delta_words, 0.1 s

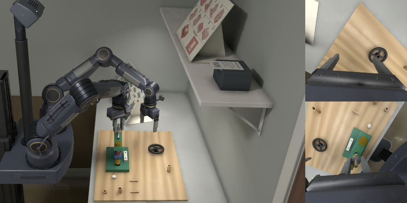R -94 984 1559, 0 100 0, -82 0 -58, 28. L 59 1079 1765, 0 100 0, 63 0 -78, 105. Base. Camera 1190, 4 47 88, 100 -8 0

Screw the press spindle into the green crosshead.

R right 1 down 4 away 1 close 28 L right 0 B500500500
